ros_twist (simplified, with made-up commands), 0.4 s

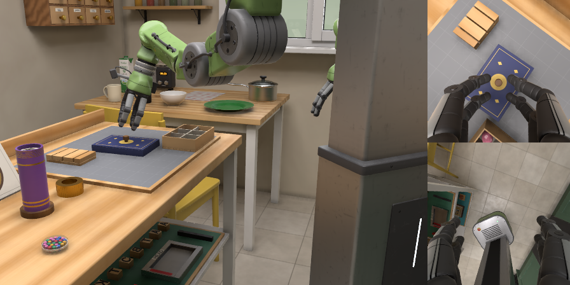R 367 -272 105, 4 2 -100, -40 -91 -3, 126, tips 18 -74 147, 18 74 147, -18 74 147, -18 -74 147. L 551 340 90, 4 35 -94, 99 -13 0, 27, tips 18 22 147, 18 -21 147, -18 -22 147, -18 21 147. Base. Camera -620 578 377, 88 -38 -29, -40 -92 0

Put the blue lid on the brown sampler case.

right_twist: {linear: {x: 0.000, y: 0.001, z: 0.000}, angular: {x: 0.00, y: 0.00, z: 0.00}}
right_gripper: {position: 0.126}
right_thumb: {thumb_x: 0.000, thumb_y: 0.000, thumb_z: 0.000}
right_index: {index_x: 0.000, index_y: 0.000, index_z: 0.000}
right_middle: {middle_x: 0.000, middle_y: 0.000, middle_z: 0.000}
right_ring: {ring_x: 0.000, ring_y: 0.000, ring_z: 0.000}
left_twist: {linear: {x: 0.004, y: 0.048, z: -0.012}, angular: {x: -0.03, y: 0.01, z: -0.18}}
left_gripper: {position: 0.028}
left_thumb: {thumb_x: 0.000, thumb_y: 0.000, thumb_z: 0.000}
left_index: {index_x: 0.000, index_y: 0.000, index_z: 0.000}
left_middle: {middle_x: 0.000, middle_y: 0.000, middle_z: 0.000}
left_ring: {ring_x: 0.000, ring_y: 0.000, ring_z: 0.000}
cmd_vel: {linear: {x: 0.000, y: 0.000}, angular: {z: 0.000}}
